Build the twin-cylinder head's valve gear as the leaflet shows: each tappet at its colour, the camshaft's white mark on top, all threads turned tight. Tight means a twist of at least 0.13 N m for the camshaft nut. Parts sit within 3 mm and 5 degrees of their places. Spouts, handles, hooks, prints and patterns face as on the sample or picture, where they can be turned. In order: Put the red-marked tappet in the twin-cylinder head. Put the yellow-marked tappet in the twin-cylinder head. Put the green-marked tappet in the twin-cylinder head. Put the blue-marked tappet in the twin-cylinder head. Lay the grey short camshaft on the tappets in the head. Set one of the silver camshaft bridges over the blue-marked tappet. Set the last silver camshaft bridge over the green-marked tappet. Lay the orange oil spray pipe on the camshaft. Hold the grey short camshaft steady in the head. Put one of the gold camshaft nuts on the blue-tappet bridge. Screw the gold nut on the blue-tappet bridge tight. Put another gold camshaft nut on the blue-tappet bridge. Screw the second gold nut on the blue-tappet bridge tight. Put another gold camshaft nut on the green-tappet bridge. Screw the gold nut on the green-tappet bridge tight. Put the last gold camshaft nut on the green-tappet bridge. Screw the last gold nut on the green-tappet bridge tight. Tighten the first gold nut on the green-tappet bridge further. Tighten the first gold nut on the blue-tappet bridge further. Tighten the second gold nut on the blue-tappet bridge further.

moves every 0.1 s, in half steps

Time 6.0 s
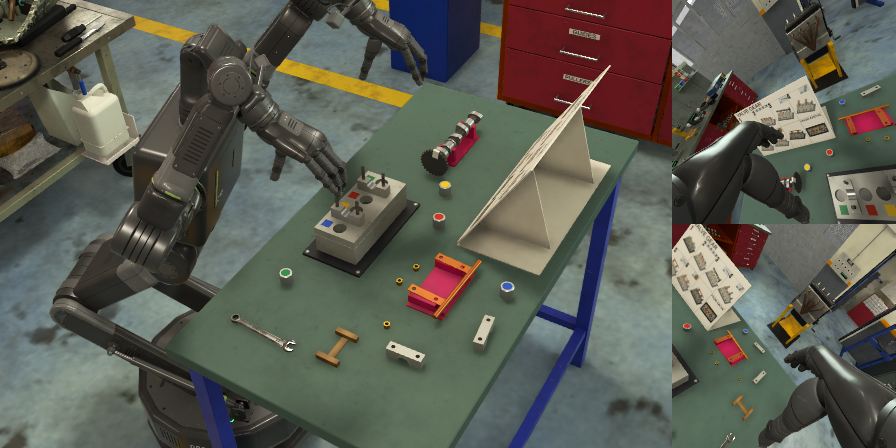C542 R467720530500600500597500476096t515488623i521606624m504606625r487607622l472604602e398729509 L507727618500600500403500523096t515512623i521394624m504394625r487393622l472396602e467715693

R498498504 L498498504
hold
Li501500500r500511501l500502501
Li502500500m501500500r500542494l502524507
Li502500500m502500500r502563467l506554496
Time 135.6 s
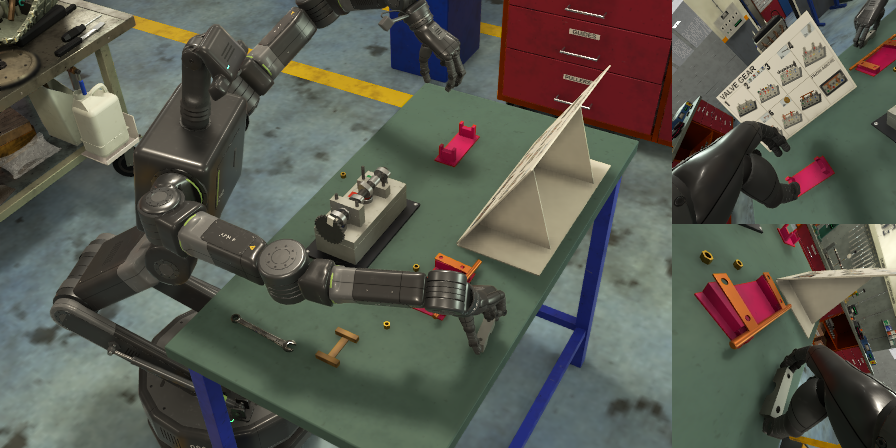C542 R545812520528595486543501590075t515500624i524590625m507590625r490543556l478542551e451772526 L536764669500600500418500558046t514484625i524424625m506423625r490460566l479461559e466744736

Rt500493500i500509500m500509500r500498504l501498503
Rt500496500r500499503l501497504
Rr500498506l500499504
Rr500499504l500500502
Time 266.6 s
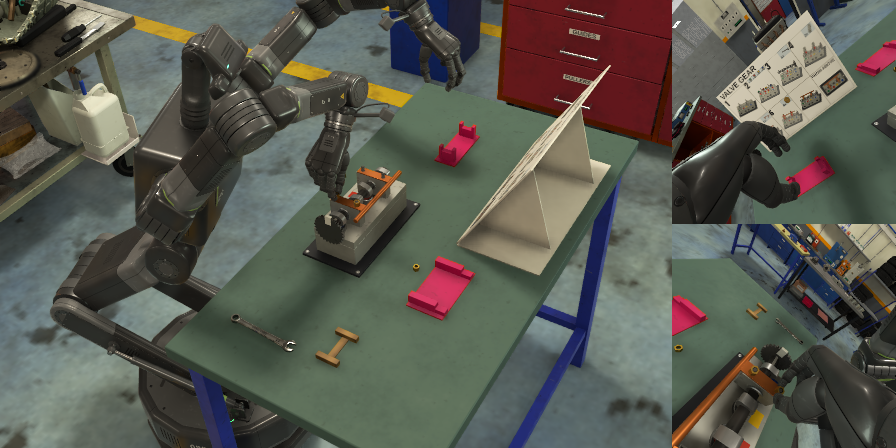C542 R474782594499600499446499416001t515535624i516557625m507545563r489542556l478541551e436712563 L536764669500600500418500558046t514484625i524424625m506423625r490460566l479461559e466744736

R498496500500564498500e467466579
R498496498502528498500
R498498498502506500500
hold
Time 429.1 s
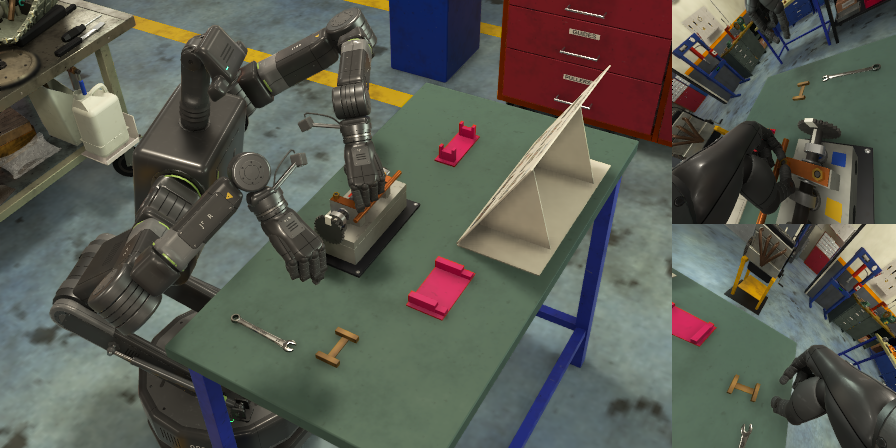C542 R463767519500600500573500432010t515529625i515565626m506544574r490540566l479539559e386753496 L486786587500600500483500599000t518464606i518442608m506457569r491460561l479460555e486741690

Lm500500497l500500498
Lm500500497r500499497l500499498
L498498504500516500500
L498498502500544500500m500500497l500499498
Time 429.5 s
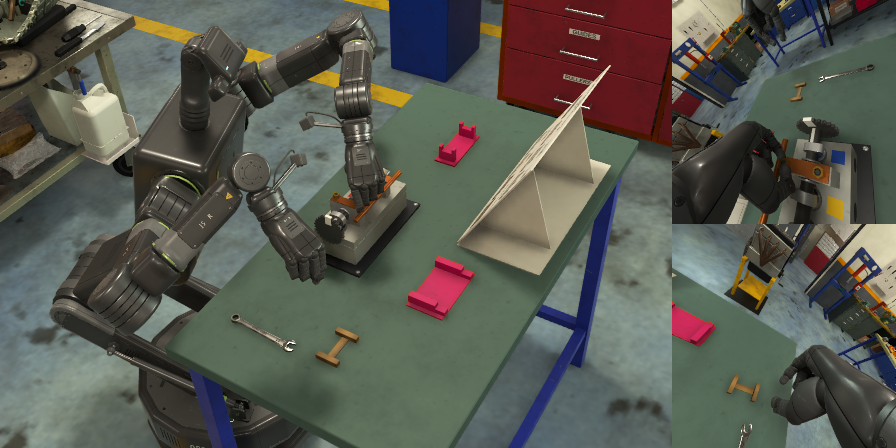C542 R463767519500600500573500432010t515529625i515565626m506544574r490540566l479539559e386752496 L486786587500600500491500600000t519464606i518442608m506457565r491459558l479459552e486742690

L498498502500566500500m500499498r499499499e522552480
L498498502500574500500t501481487i505521485r499499499l500499499
L496498500500576500500m500499499l500499499
L496498502500576500500t500480486i505522484r500499499
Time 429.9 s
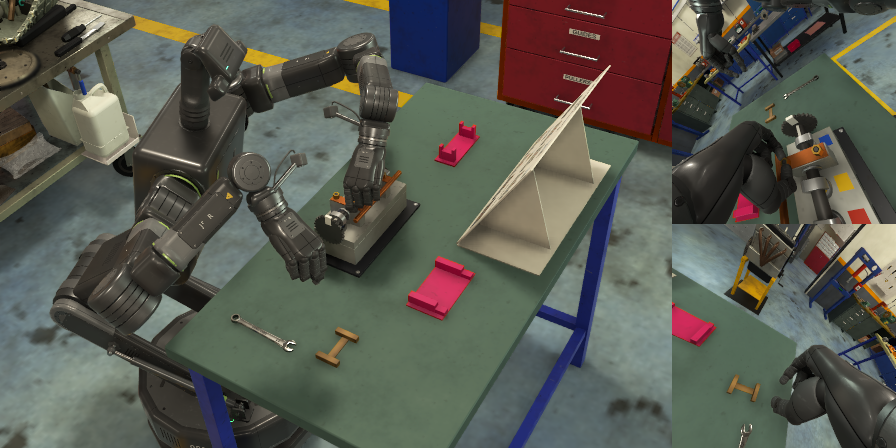C542 R463767519500600500573500432010t515529625i515565626m506544574r490540566l479539559e385752496 L486786587500600500543500590000t520464606i518442608m506456563r490458557l478458551e491753684

L496498502500574500500e505534438
L496498502500576500500r500499499
L496498504500576500500e492514427
L496498504500576500500
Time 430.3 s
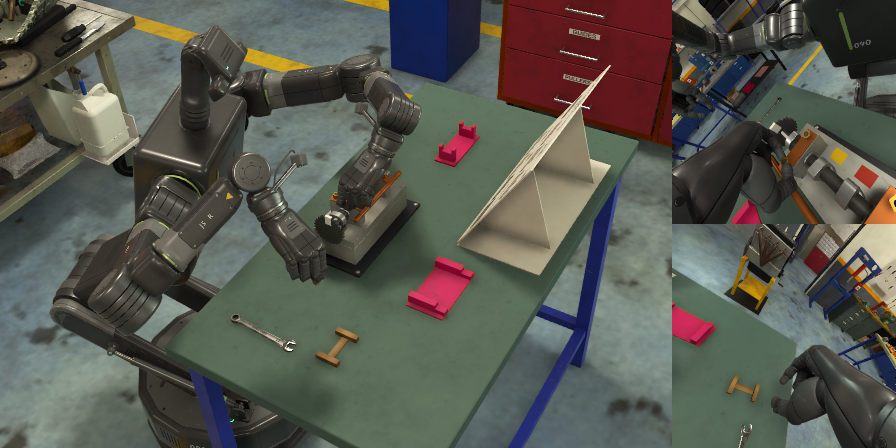C542 R463766519500600500573500432010t515529625i515565626m506544574r490540566l479539559e385752496 L486786586500600500583500556001t521464606i518442609m506455563r490457556l478458551e491759670

L495498506500560500500
L495500508500532500500i506523482
hold
hold
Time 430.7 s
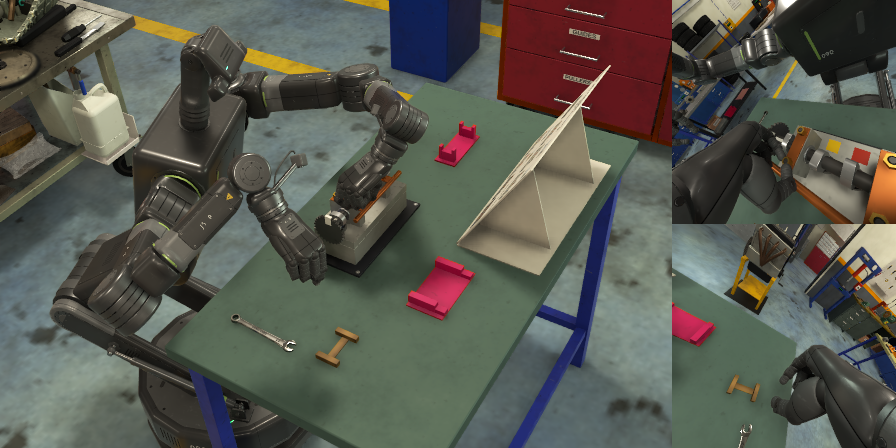C542 R463767519500600501573500432010t515529625i515565626m506544574r490540566l479539559e385752496 L486786586499600499593501537000t520464606i518442609m506455563r490457556l478458551e489760662

hold
L495500510502502498500t499489494i503513492
Lt501500500i500501500
L495500510502502498500t501501500i500499500
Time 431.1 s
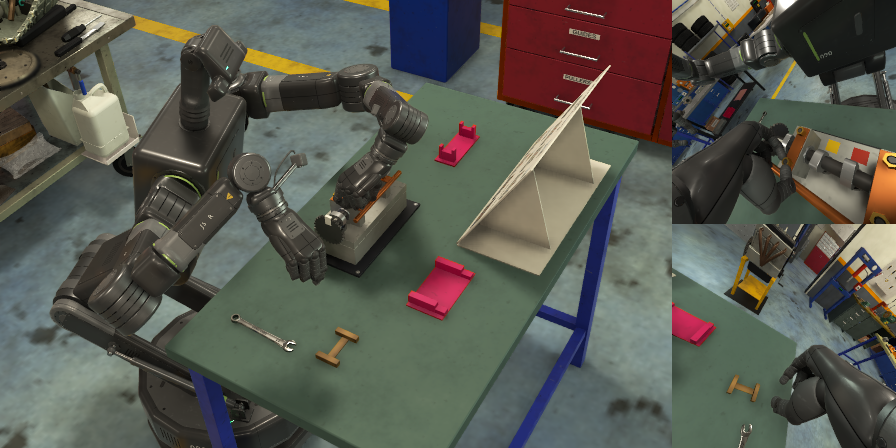C542 R463767519500600500573500432010t515529625i515565626m506544574r490540566l479539559e385752496 L486786586499600500593501536002t519465606i519441610m506455563r490457556l478458551e489760662

L497500510500502498500t502502500i499498500
Lt501502500i499498500
L500500500500502500500t500503500i499498499
L500498498500502500500t499506500i499493499m500501504r500500503l500501503
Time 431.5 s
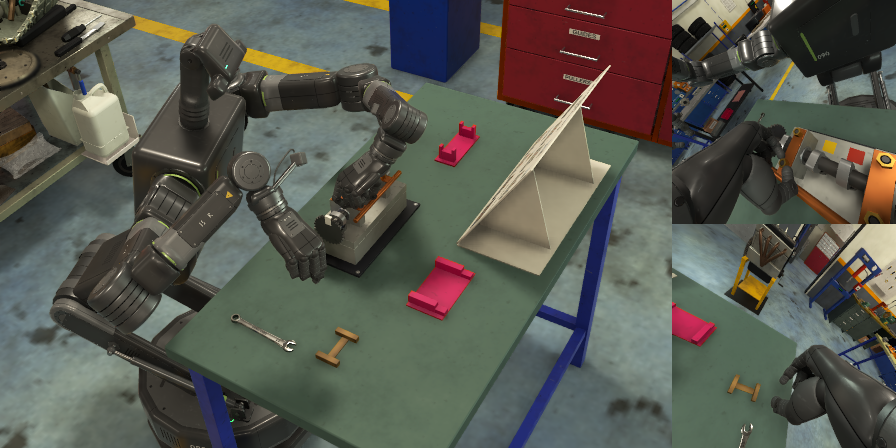C542 R463766519500600500573500432010t515529625i515565626m506544574r490540566l479539559e385752497 L486786587500600500594500534006t520468606i518438609m506455563r490457556l478458551e489760662

L500498500500502500500t498505500i499494498m500502507r500501504
Lt498503500i500496499m500501508r500502507l501502506
Lt498501500i500500499m500500506l500501503
Lm500499504r500500504l501502503
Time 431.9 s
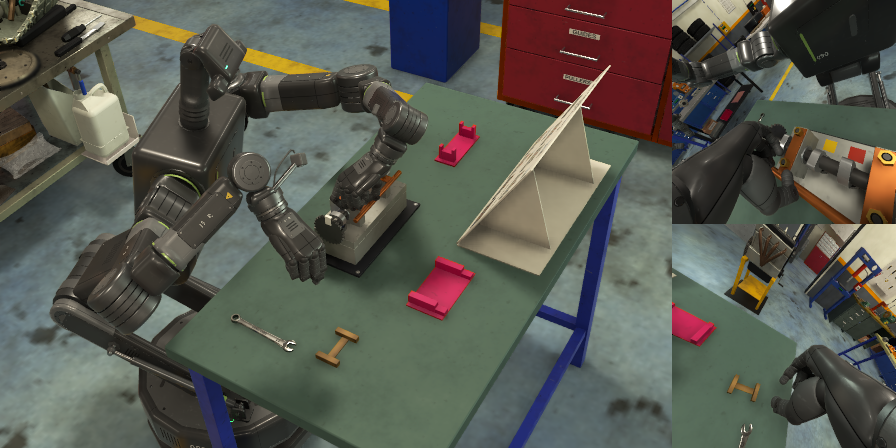C542 R463767519500600500573500432010t515529625i515565626m506544574r490540566l479539559e385752496 L486786586500600500594500534012t518472606i517433608m506457572r490459563l478460556e489760661

Lr500500502l501501503
L498498504500496500500m500500502r500500502
L500498504500478500500l500500502e506496521
L502496504500456500500r500500502
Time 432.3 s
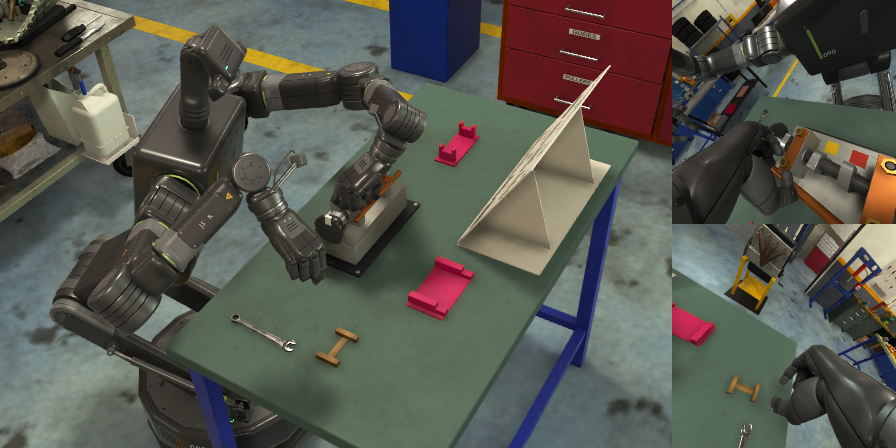C542 R463767519500600501573500432010t515529625i515565626m506544574r490540566l479539559e385752496 L486786587500600500590500543012t518472606i517434608m506457574r490459565l479461559e489760663

L501496506500434498500e512490565
L499496506500420498500
L500498504498416500500e503474579
L500498504498416500500
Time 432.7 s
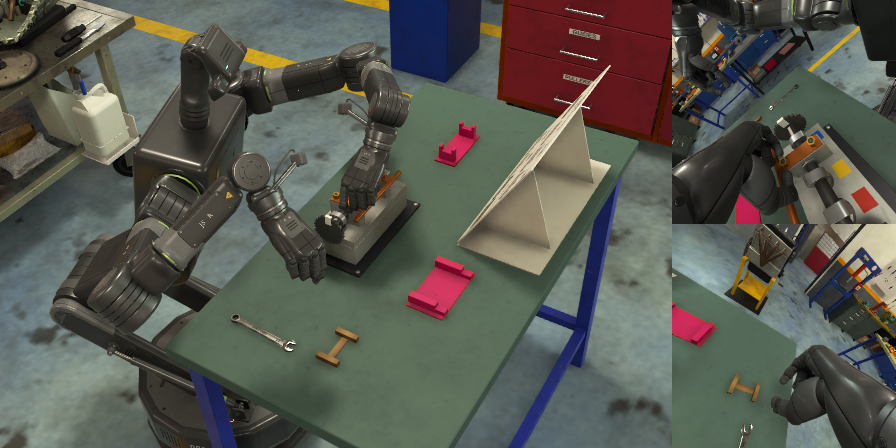C542 R463766519500600500573500432010t515529625i515565626m506544574r490540566l479539559e385752496 L486786587500600500552499585012t518472606i517434608m506457574r490459566l479461559e491756678

L500496504498414500500
L498496504498414500500
L498498504500414500500e473430534
L498498504500416502500
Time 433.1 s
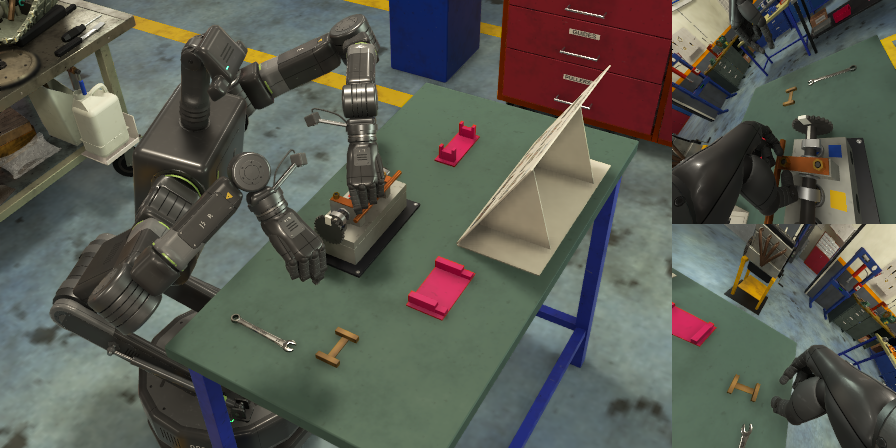C542 R463767519500600500573500432010t515529625i515565626m506544574r490540566l479539559e385753496 L486786588500600501492499600012t518472606i517434608m506457574r490459566l479461559e488745689

L498498504498426500500
L498494504498442500500e470442495
L498498504500466500500
L500498502500486500500
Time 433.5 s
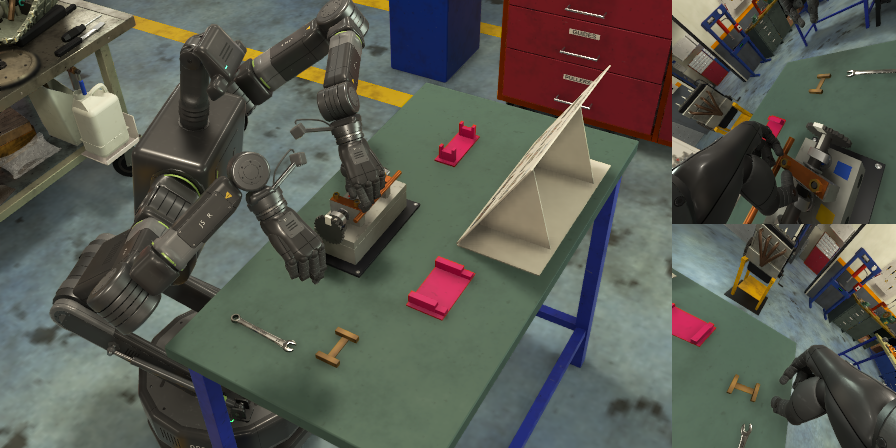C542 R463766519500600500573500432010t515529625i515565626m506544574r490540566l479539559e385752496 L486786588500600500459500591012t518472606i517434608m506457574r490459566l479461559e481733689

hold
hold
Lt500497500i500503500
Lt500495500i501505500
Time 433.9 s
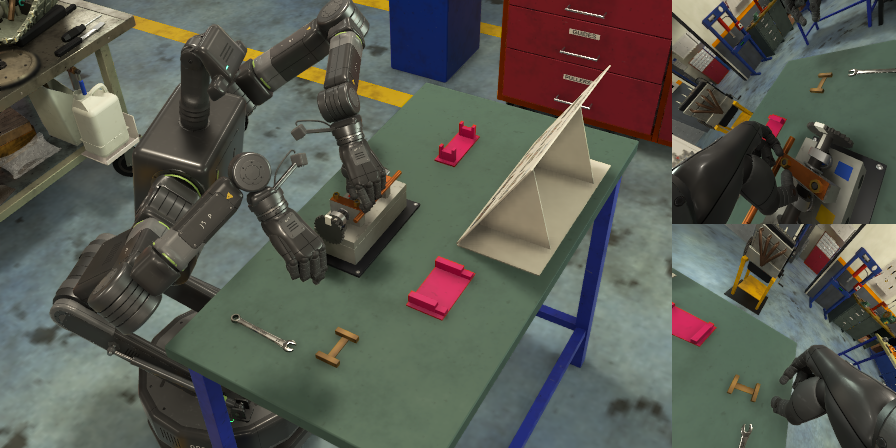C542 R463767519500600500573500432010t515529625i515565626m506544574r490540566l479539559e386752496 L487786588500600500458500591010t518471606i517435608m506457574r490459566l479461559e482733689

hold
Li501505500
Li500505500
Lt500499500i500505500
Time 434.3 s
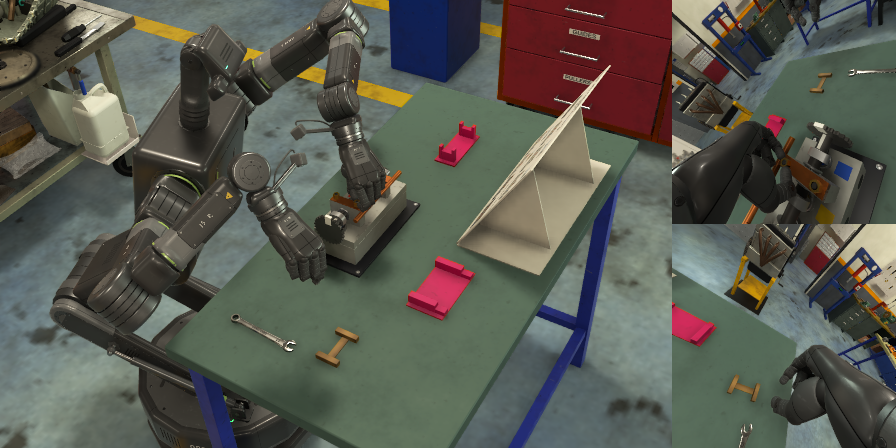C542 R463767519500600500573500432010t515529625i515565626m506544574r490540566l479539559e385752496 L486786588500600500458500591003t518467606i518441608m506457574r490459566l479461559e482733689

Lt500498500i500505500
Lt500497500i500499500
Lt500497498i501504497r500500499
L498498504t502489493i503512492m500500498r500500497l500499498
Lt502481488i504520487m500500497l501500497
Lt503480487i503521485m500500497r500500497l501499497
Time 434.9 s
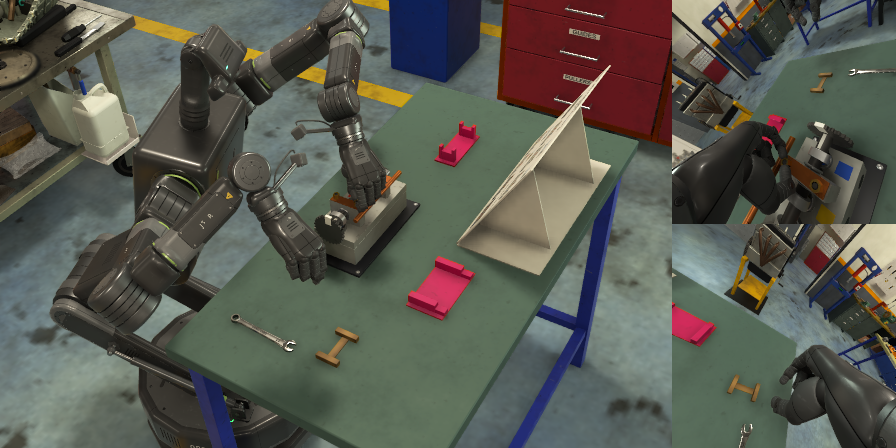C542 R463767519500600500573500432010t515529625i515565626m506544574r490540566l479539559e385752496 L487786588500600500458500591000t518465605i522442608m506457572r490459564l479461558e482733689

Lt502479487i501522484m500500497r500500497l501499498
Lm500500497r500500497l501500498
Lm500500497r500500497l500500498
Lt505479486m500500497r500500497l500500498
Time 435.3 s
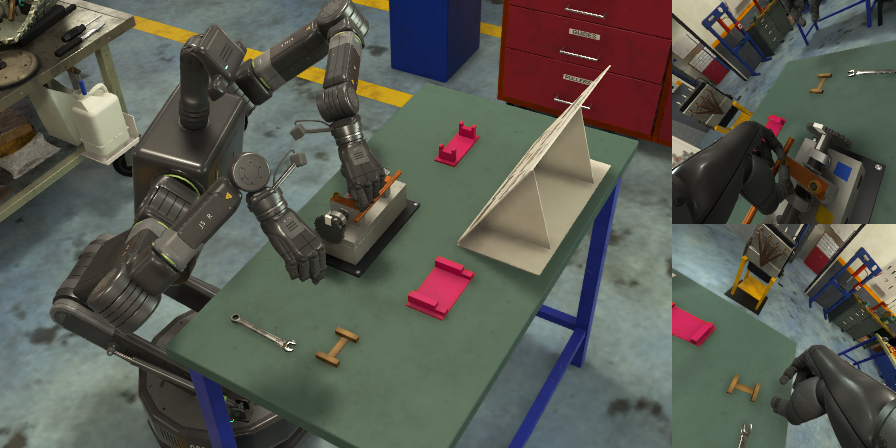C542 R463767519500600500573500432010t515529625i515565626m506544574r490540566l479539559e385752496 L486786588500600500458500591000t516464606i519442608m506457569r490459561l479460555e482733689

hold
L500498504500502500500m500500497r500499497l500499498
L500498502500518500500
L500498502500536500500
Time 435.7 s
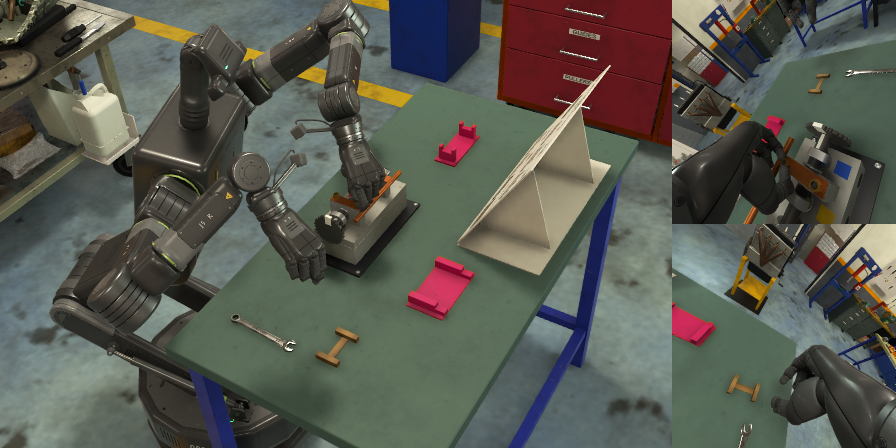C542 R463767519500600500573500432010t515529625i515565626m506544574r490540566l479539559e386752496 L486786588500600500463500593000t517464606i519442608m506457565r490459557l479459552e482734689

L500498502500546500500m500499498r499499499l500499499
L498498502500546500500e520540502
L498500502500530500500
hold
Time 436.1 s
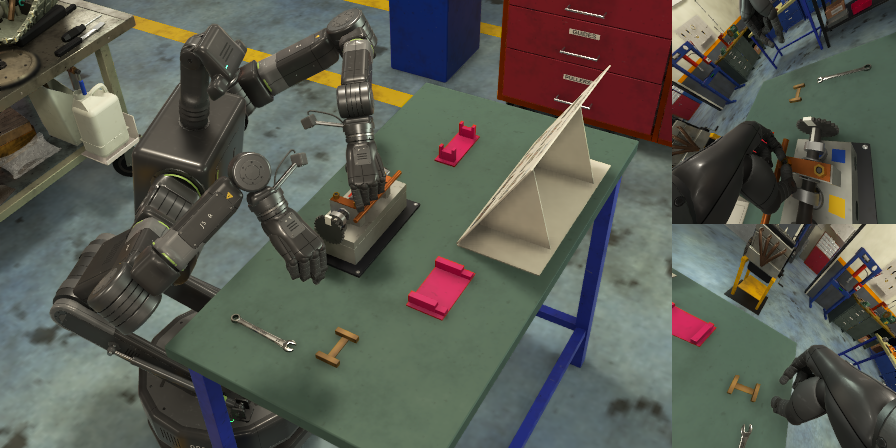C542 R463766519500600500573500432010t515529625i515565626m506544574r490540566l479539559e385752496 L487786587500600500491500600001t520465606i518442609m506456563r490458557l478458551e486742690

L496500504500502500500
hold
L496500504500506500500
L496500502500532500500
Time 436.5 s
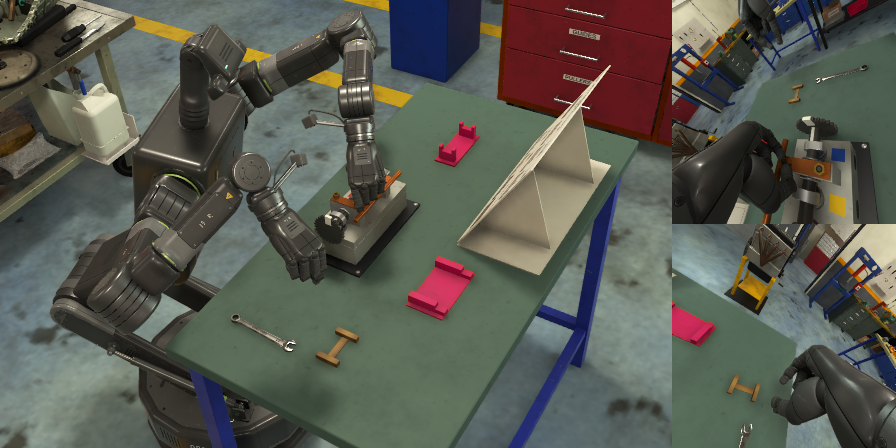C542 R463767519500600500573500432010t515529625i515565626m506544574r490540566l479539559e385752496 L487786587500600500493500600001t520465606i518442609m506456563r490458557l478458551e486742690

L496500502500554500500
L496500502500544502500
L494500503
hold
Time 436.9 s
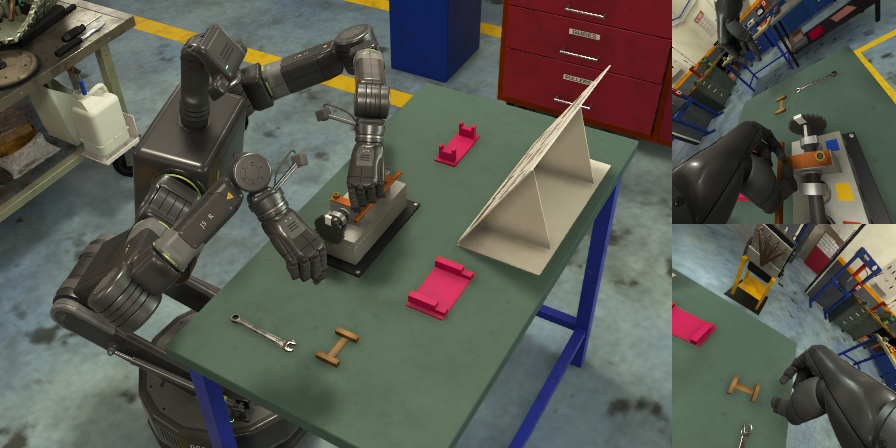C542 R463767519500600500573500432010t515529625i515565626m506544574r490540566l479539559e385752496 L487786587499600499519501598001t521464606i518442609m506456563r490458557l478458551e489750687

hold
L492500505502502498500t499489494i503513492
Lt500501500i500501500
L492500505502504500500i500499500
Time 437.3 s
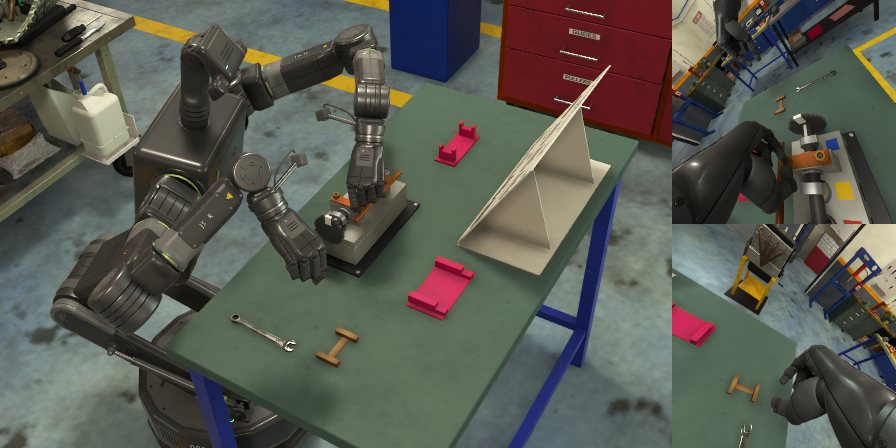C542 R463767519500600500573500432010t515529625i515565626m506544574r490540566l479539559e385752496 L487786587500600500520500598001t521465606i518441609m506456563r490458557l478458551e489750687

L492500505500504500500t501502500i500498500
L496500504500504500500t501503500i500498499
Lt501503500i500498499
L500498500500502500500t499507501i499493498m500501504r500502502l500501501
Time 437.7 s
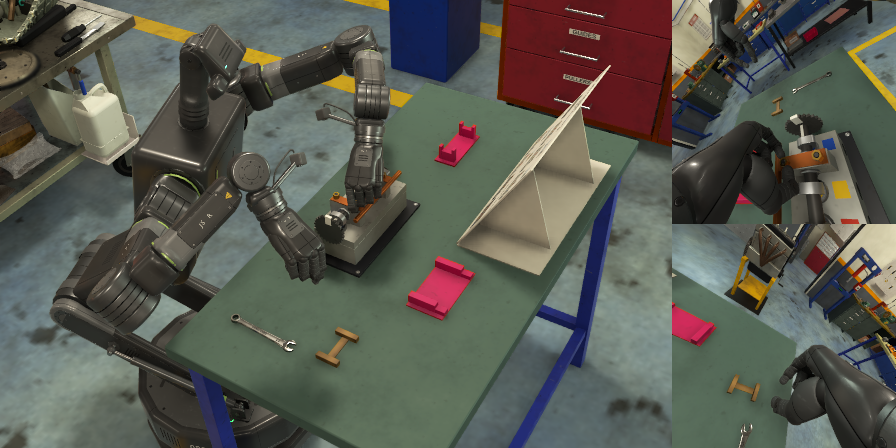C542 R463766519500600500573500432010t515529625i515565626m506544574r490540566l479539559e385752496 L486786587500600500523500597006t522468606i518438609m506456563r490458557l478458551e490750687

Lt497505501m500501507r501503504l501503503
Lt496503500i499497499m500501507r500501506l501502505
Lm500500506r500500504
Li500501500m500500504r500500503l500500502
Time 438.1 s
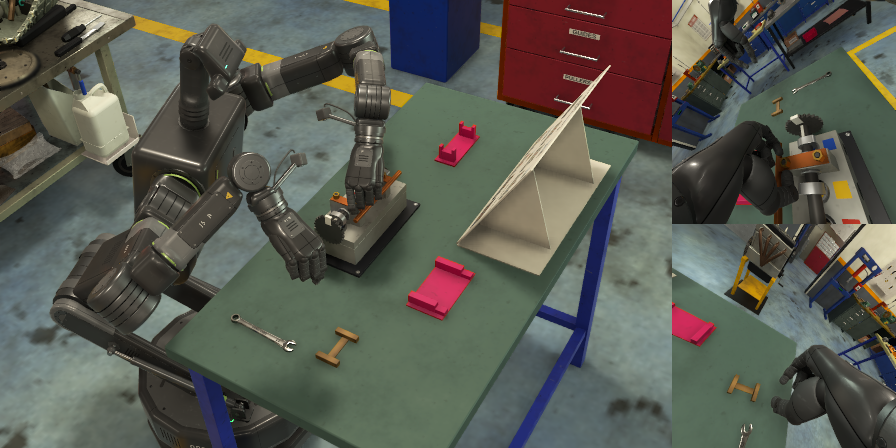C542 R463767519500600500573500432010t515529625i515565626m506544574r490540566l479539559e385752496 L486786587500600500523500597012t518472606i517433607m506457572r490460562l479461556e490751687

Li500501500r500500502l500500502
L498496504r500500502
L498488504m500499501r500500502l500500502
L498478504r500500502l500500502e494482499
L489472509500490500500e491474509
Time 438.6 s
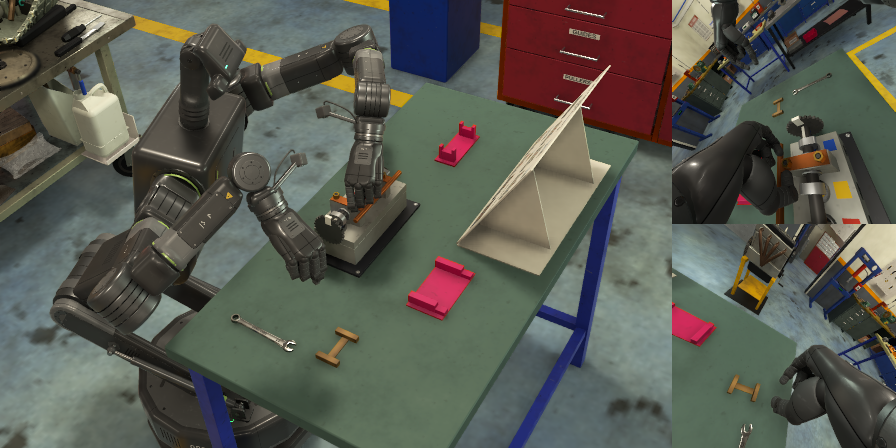C542 R463767519500600500573500432010t515529625i515565626m506544574r490540566l479539559e385752496 L486784587500600500523500597012t518472606i517434607m506456574r490460565l478461559e489749687

L479472516500480500500e488470521
L470480523500472500500e483464531
L466482525500466498500
L466490525500466500500
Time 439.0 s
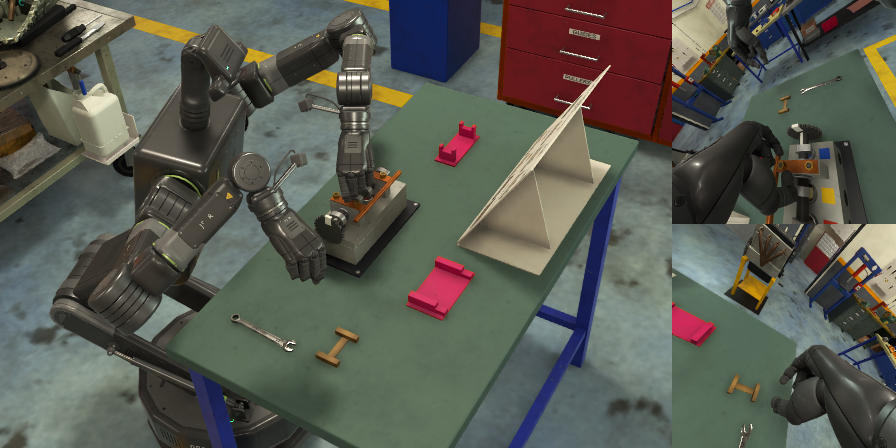C542 R463767519500600500573500432010t515529625i515565626m506544574r490540566l479539559e386753496 L481780591500600500504500600012t518472606i517434607m506456574r490460566l478461559e486741692

L470492521498470500500
L476500518500476500500
L483506515500484500500
L489508507500490500500
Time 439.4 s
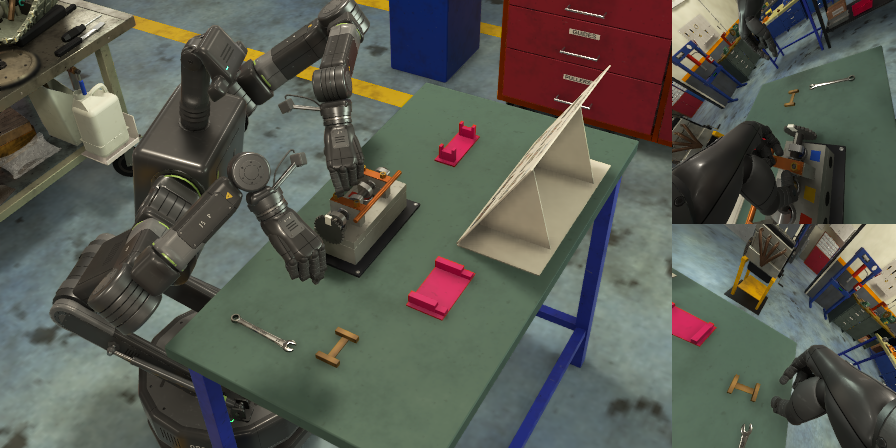C542 R463766519500600500573500432010t515529625i515565626m506544574r490540566l479539559e386753496 L476780594500600500486500599012t518472606i517434607m506456574r490460566l478461559e482735697

L496508504
L498506502
L498504504
hold
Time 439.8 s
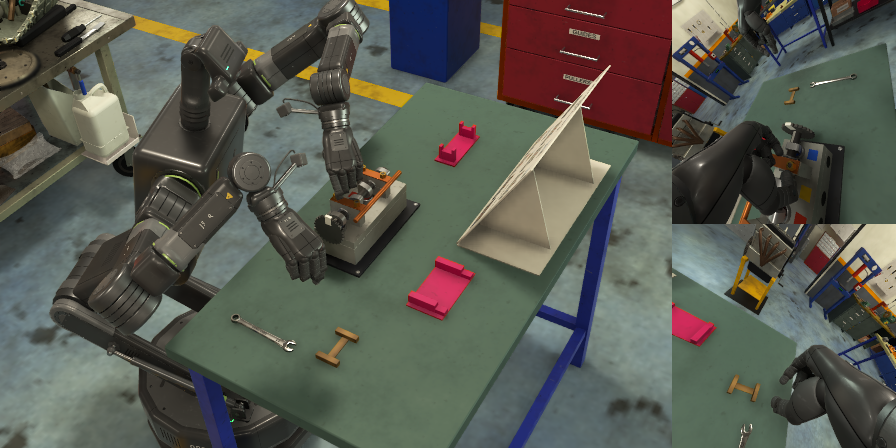C542 R463767519500600500573500432010t515529625i515565626m506544574r490540566l479539559e386753496 L475782595500600500484500599012t518472606i517434607m506456574r490460566l478461559e482735697

L500500502
hold
hold
hold
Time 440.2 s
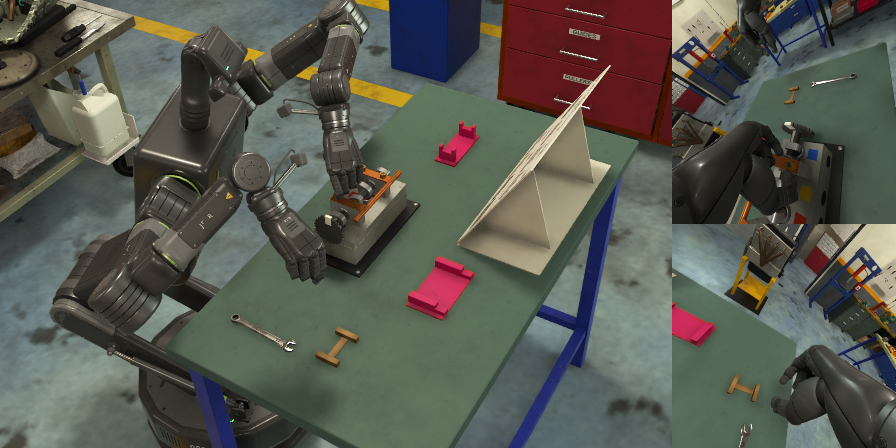C542 R463767519500600500573500432010t515529625i515565626m506544574r490540566l479539559e386753496 L475782595500600500484500599012t518472606i517434607m506456574r490460566l478461559e482735697

L498502502500502500500
L498508502500504500500
L498512502
L500514504
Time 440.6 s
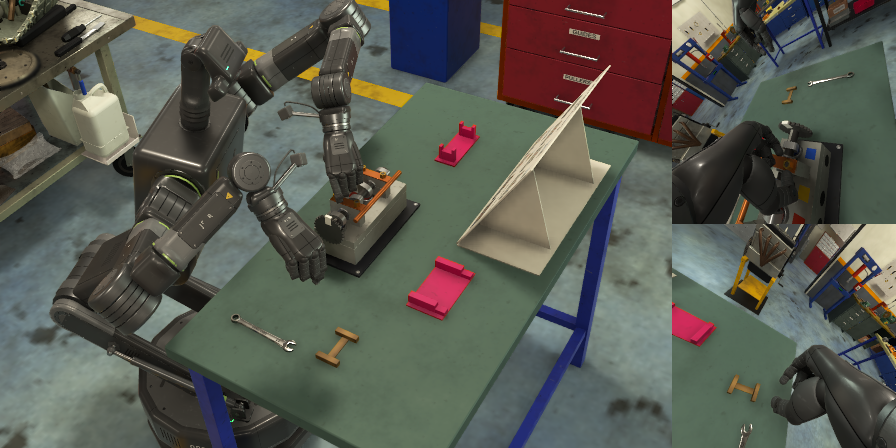C542 R463767519500600500573500432010t515529625i515565626m506544574r490540566l479539559e386753496 L475784594500600500486500599012t518472606i517434607m506456574r490460566l478461559e483736697

L500512504
L498508502
L498504502
hold
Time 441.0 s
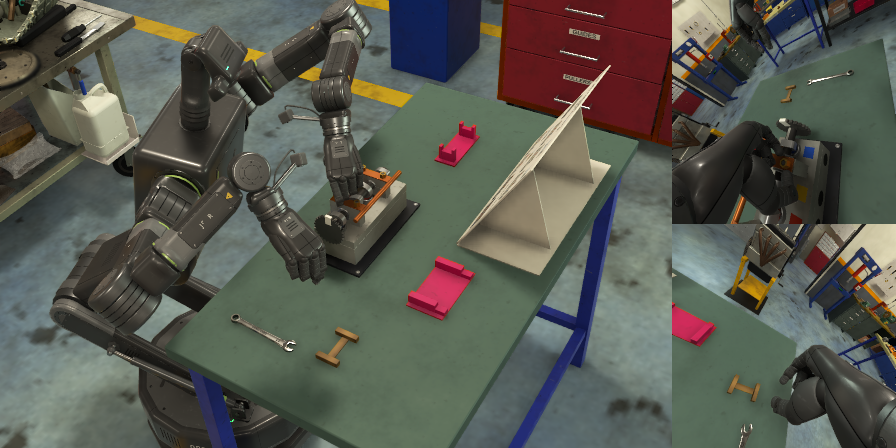C542 R463767519500600500573500432010t515529625i515565626m506544574r490540566l479539559e386753496 L475786594500600500486500599012t518472606i517434607m506456574r490460566l478461559e483737697

hold
hold
Lt500495500i501505500
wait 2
Li500505500
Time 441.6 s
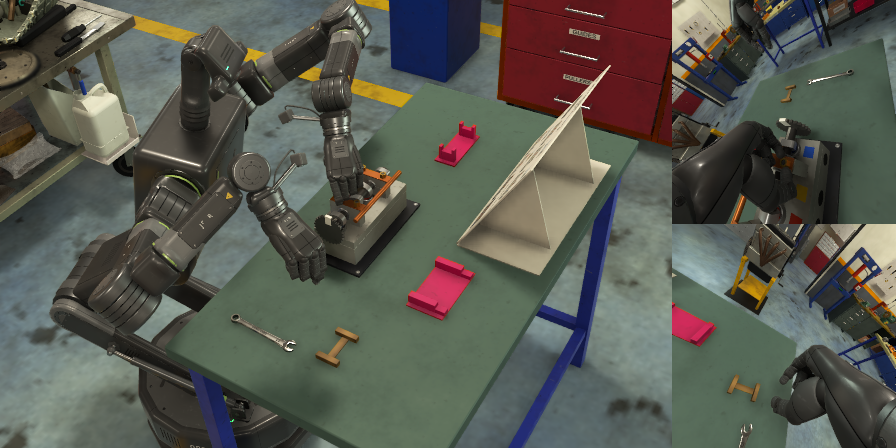C542 R463767519500600500573500432010t515529625i515565626m506544574r490540566l479539559e386753496 L475786595500600500486500599006t518468607i518438608m506456574r490460566l478461559e483737697

Lt500499500
Lt500499500i500505500
Lt500497500i500499500
Lt500497500i500499500
Lt500497498i501505498
Lt501489493i502514493m500500497r500499498l501500498
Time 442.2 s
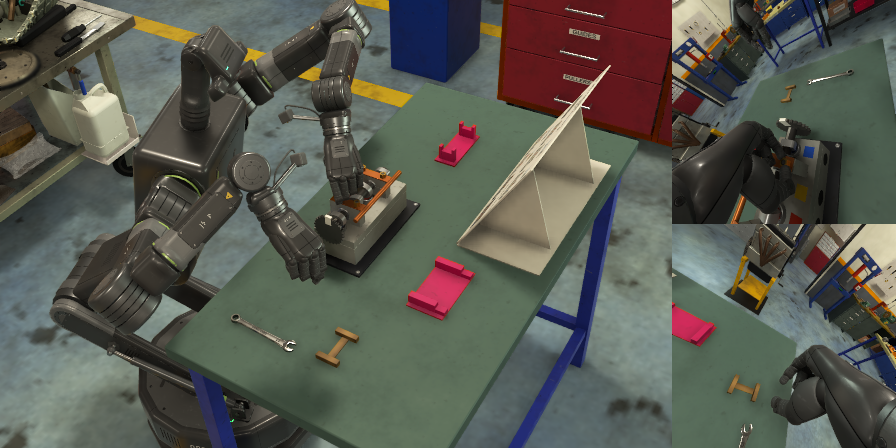C542 R463767519500600500573500432010t515529625i515565626m506544574r490540566l479539559e386753496 L475786595500600500486500599001t518465606i518441608m506456574r490460566l478461559e483737697

Lt502482488i504520487r500500497
Lt503479487i505521485m500500497l501499497
Lt503478486i505522485m500500497r500500497
Lm500500497r500500497l501500498
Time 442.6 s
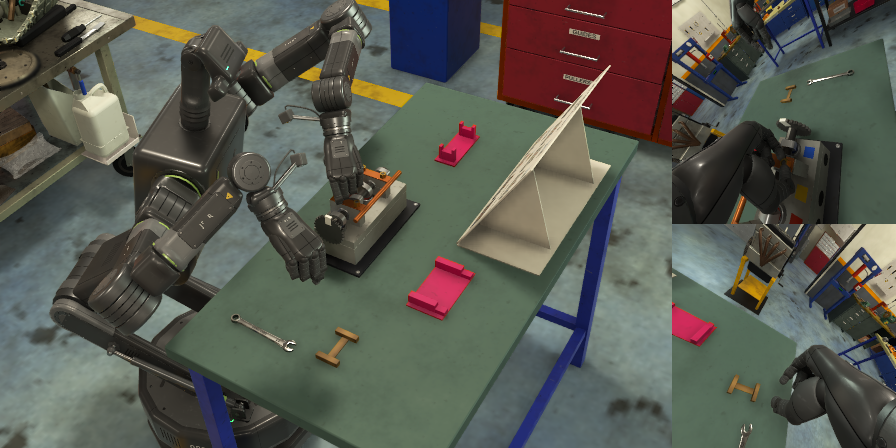C542 R463767519500600500573500432010t515529625i515565626m506544574r490540566l479539559e386753496 L475786594500600500486500599000t518464606i518442608m506456570r490460562l479460556e483737697

Li505522484m500500497r500500497l500500498
Lm500500497r500500497l500500498
hold
L498500502500516500500m500500497r500499497l500499498
